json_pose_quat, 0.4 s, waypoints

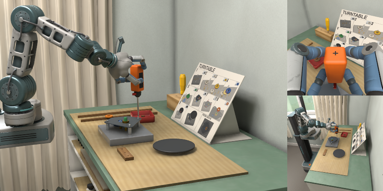R 507 -122 271, 76 50 -41, 16 -76 -63, 57, tips 0 -38 157, 40 0 157, 0 39 157, -38 0 156. Base. Camera -41 -1891 578, 30 93 -21, 95 -32 -2
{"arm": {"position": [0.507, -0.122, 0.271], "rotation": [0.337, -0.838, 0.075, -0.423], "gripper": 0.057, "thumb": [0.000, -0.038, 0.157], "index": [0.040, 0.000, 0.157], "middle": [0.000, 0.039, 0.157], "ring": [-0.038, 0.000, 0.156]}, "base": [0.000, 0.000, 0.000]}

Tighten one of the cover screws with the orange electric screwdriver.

{"arm": {"position": [0.508, -0.122, 0.261], "rotation": [0.336, -0.840, 0.076, -0.419], "gripper": 0.043, "thumb": [0.000, -0.018, 0.150], "index": [0.010, 0.000, 0.145], "middle": [0.000, 0.008, 0.145], "ring": [-0.010, 0.002, 0.145]}}
